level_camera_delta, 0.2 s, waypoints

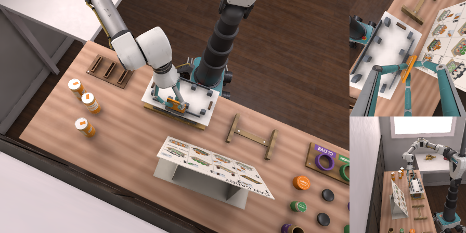R 63 808 345, 27 95 -17, -39 -5 -92, 17, tips 0 -7 199, 16 10 199, -16 10 200. Base. Camera 991, 7 94 34, 100 -7 0

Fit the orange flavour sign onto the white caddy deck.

R499476500500500500504t500498500i503500500m497500500 B500500500
